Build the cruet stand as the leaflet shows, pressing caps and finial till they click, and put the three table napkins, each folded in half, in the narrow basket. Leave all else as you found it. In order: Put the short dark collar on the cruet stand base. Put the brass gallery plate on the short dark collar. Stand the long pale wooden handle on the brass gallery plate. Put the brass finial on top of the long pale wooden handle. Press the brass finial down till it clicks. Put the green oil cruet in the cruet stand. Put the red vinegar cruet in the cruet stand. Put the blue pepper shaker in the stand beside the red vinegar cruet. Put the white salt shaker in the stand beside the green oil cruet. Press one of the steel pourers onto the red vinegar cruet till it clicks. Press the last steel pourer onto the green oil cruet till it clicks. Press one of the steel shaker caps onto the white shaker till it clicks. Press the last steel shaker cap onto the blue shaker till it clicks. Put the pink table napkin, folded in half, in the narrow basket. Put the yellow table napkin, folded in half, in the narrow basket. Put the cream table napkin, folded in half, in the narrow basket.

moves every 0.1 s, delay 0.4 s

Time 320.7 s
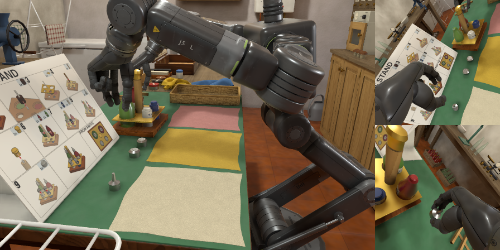C521 R453568535500600499405500468016t514529624i525560626m505561624r490542556l478542551e502513619 L462547411500600500566500425036t515479624i523428626m506428625r490460566l479461560e546529385

R500483475501501494500e489487472
R501492472e490491471
R501498470t505525491m500490496e490495471
R501503472e491500474
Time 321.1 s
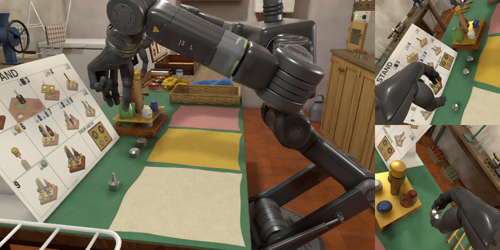C521 R452555528510599501406510468016t514529624i525560626m505561624r490543556l478542551e499507612 L461547411500600500566500425036t515479624i523428626m506428625r490460566l479461560e546529385

R500504477e493501479
R501506485
R501506493
R501503498
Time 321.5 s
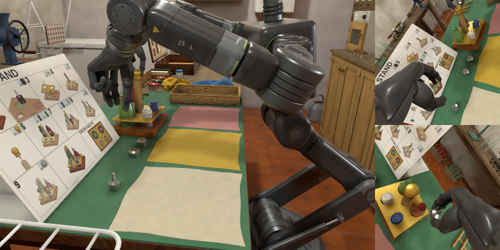C521 R453553516514599502406514469016t515529624i525560626m505561624r490543556l478542551e495503600 L461547411500600500566500425036t515479624i523428626m506428625r490460566l479461560e546529385

hold
hold
hold
R501500502499500502500
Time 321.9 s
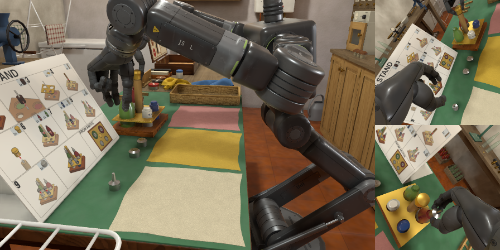C521 R453555510514599502406514469016t515529624i525560626m505561625r490543556l478542551e493504593 L461547411500600500566500425036t515479624i523428626m506428625r490460566l479461560e546529385

R502501502498500505500
R502502502498500507500
R502501501498500508500
R503501501498500508500
R503502501498500508500
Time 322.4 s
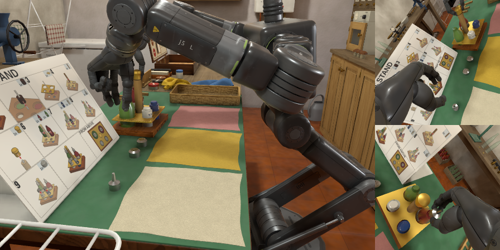C521 R453555509513599501406513469016t515529624i525560626m505561625r490543556l478542551e493504593 L461547411500600500566500425036t515479624i523428626m506428625r490460566l479461560e546529385

R502502502499500505500t503524491i496484494
hold
hold
R501500500
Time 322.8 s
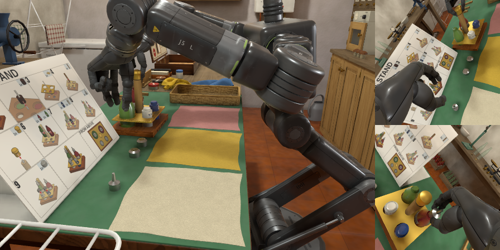C521 R453557509502600498405501468016t515529624i525560626m505561625r490543556l478542551e494504596 L461547411500600500566500425036t515479624i523428626m506428625r490460566l479461560e546529385

R501501500
R501502501
hold
R501501501
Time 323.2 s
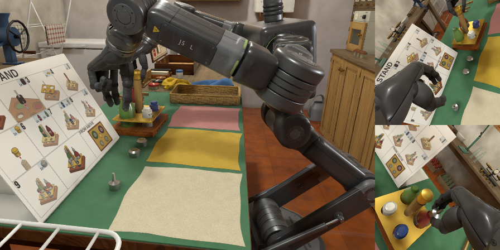C521 R453557510498600498405497469017t515529624i523561626m505561625r490543556l478542551e494504597 L461547411500600500566500425036t515479624i523428626m506428625r490460566l479461560e546529385

R501501501
R501501501
R501501501500500501500
R501501501
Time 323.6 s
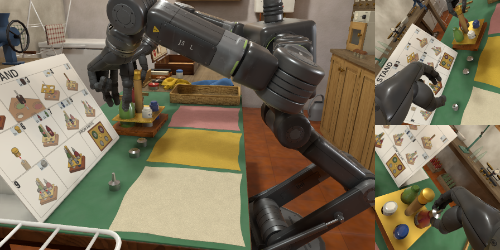C521 R453558510498600498405497468017t515529624i523561626m505561625r490543556l478542551e494505597 L461547411500600500566500425036t515479624i523428626m506428625r490460566l479461560e546529385

R501501501
R501502501
R501502501e500498498
R501501501
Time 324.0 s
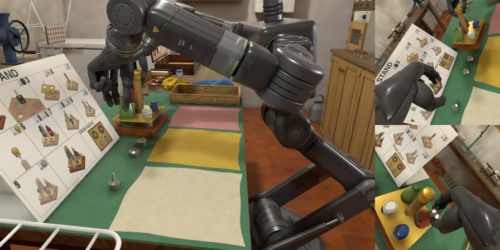C521 R453559510497600498405497468017t515529624i523561626m505561625r490543556l478542551e494505597 L461547411500600500566500425036t515479624i523428626m506428625r490460566l479461560e546529385

R501500501
R502501501
R501502501
R501502501
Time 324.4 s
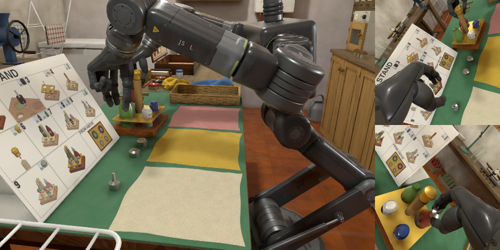C521 R453561510497600498405497468017t515529624i523561626m505561625r490543556l478542551e494505597 L461547411500600500566500425036t515479624i523428626m506428625r490460566l479461560e546529385

Rt502524492
R501503501
R501504501
R501505501
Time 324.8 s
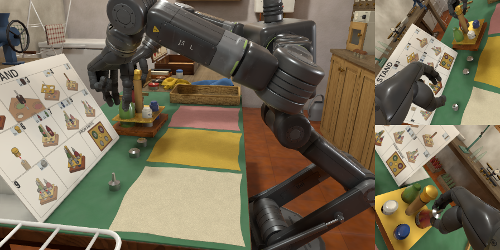C521 R453561509497600498405496468016t515529624i523561626m505561625r490543556l478542551e494505597 L461547411500600500566500425036t515479624i523428626m506428625r490460566l479461560e546529385

R501506501
hold
R502507502
R502508502
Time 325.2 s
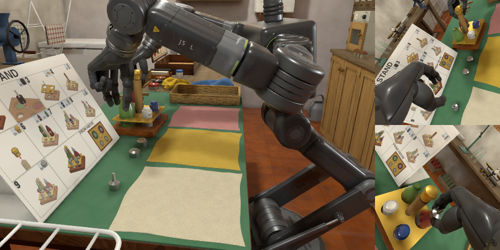C521 R453561509497600497405496469016t514529624i523561626m505561625r490543556l478542551e493506597 L462547411500600500566500425036t515479624i523428626m506428625r490460566l479461560e546529385

hold
R501508502
hold
R500499501500500500500
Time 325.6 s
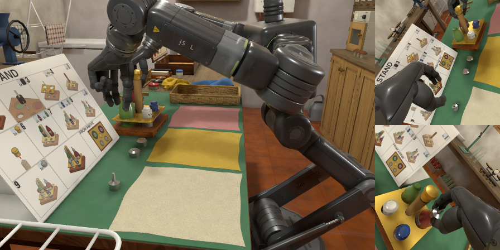C521 R453562509496600497405496469016t514530624i523560626m505561624r490543556l478542551e493506597 L462547411500600500566500425036t515479624i523428626m506428625r490460566l479461560e545529385

R501499501 L500499501
hold
hold
hold
hold
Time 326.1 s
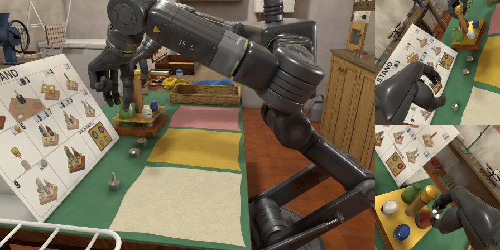C521 R453561509496600497405496469016t514529624i523560626m505560624r490543556l478542551e493506597 L462547411500600500566500425036t515479624i523428626m506428625r490460566l479461560e545529385

R501500502500500499500
R502501502
R502502502
R501503502
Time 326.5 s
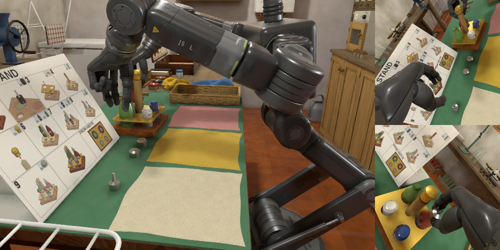C521 R453561509496600497405495469016t514529624i523560626m505560624r490543556l478542551e493506597 L461547411500600500566500425036t515479624i523428626m506428625r490460566l479461560e546529385

R501504501
R501505501
hold
R501506502
R502507502
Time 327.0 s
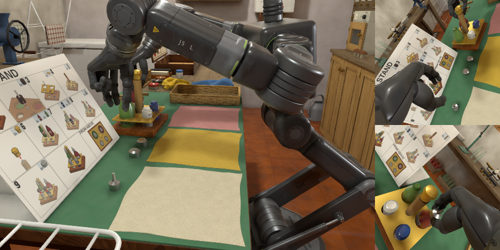C521 R453561509497600497405496469016t514529624i523560626m505560624r490543556l478542551e493506597 L461547411500600500566500425036t515479624i523428626m506428625r490460566l479461560e546529385

R502508502
R501509502
R501510502
R502511502m501492497
Ri498486495m500490496
R502512502
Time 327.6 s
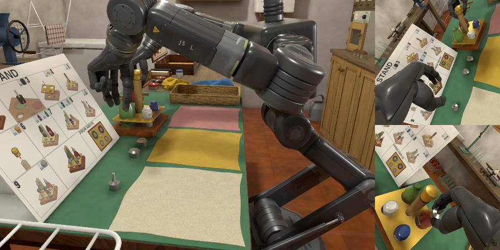C521 R453562509496600496405495469016t514529624i523560625m505560624r490543556l478542551e493507597 L462547411500600500566500425036t515479624i523428626m506428625r490460566l479461560e545529385

R502513501
R502513502
R502514502
R502515502
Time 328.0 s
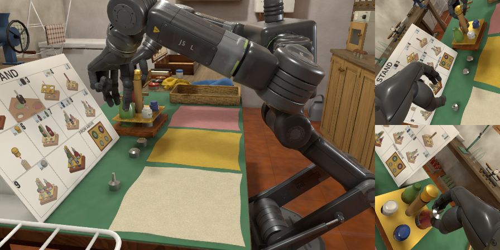C521 R453562509496600496405495469016t514529624i524559625m505560623r490543556l478542551e493507597 L462547411500600500566500425036t515479624i523428626m506428625r490460566l479461560e545529385

R502516502
R502517502
R499500501500500500500
hold
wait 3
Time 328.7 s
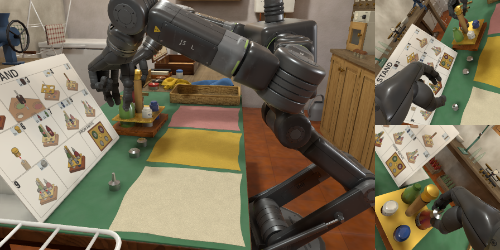C521 R453562509495600496405494469016t514528624i524559625m505560622r490543556l478542551e493507597 L462547411499600500566500425036t515479624i523428626m506428625r490460566l479461560e545529385

L501499501
R501501501
R501499501
R502498501
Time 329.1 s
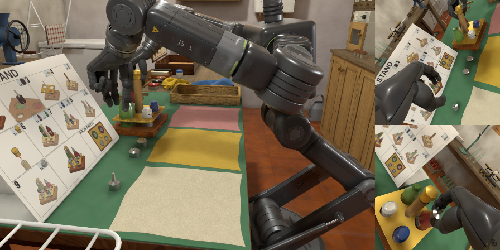C521 R452562509495600496405494469016t514528624i524559625m505560624r490543556l478542551e493507597 L461547411500600500566500425036t515479624i523428626m506428625r490460566l479461560e545529385

R502497501
R502496501
hold
hold
hold
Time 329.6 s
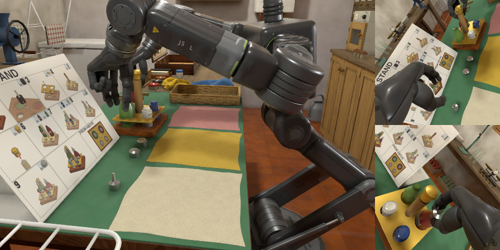C521 R452562509495600496405494469016t514529624i524559625m505560624r490543556l478542551e493507597 L461547411500600500566500425036t515479624i523428626m506428625r490460566l479461560e545529385

Rm500489495
hold
hold
hold
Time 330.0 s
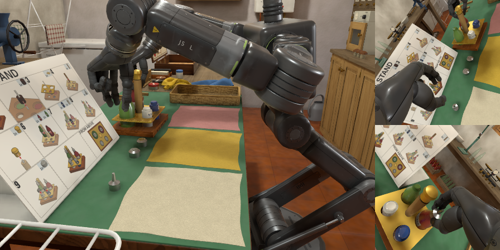C521 R453561509495600496405494469016t514529624i524559625m505560624r490543556l478542551e493507597 L461547411500600500566500425036t515479624i523428626m506428625r490460566l479461560e546529385

R501499501
R501500501
hold
Rt503518494i498490496m501491496
Rt501506499i499497499m500497499
Rt500499500i500501500m500501500
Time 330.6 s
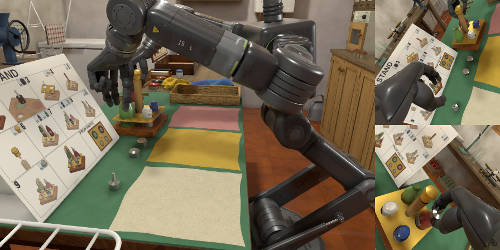C521 R453561509495600496405494469016t514529624i524559625m505560624r490543556l478542551e493507597 L461547411500600500566500425036t515479624i523428626m506428625r490460566l479461560e546529385

Ri500501500
Rt500499500i500502500m500502500
Rt500499500i500502500m500502500
Rt500495500i500507500m500506500r500499501l500499501
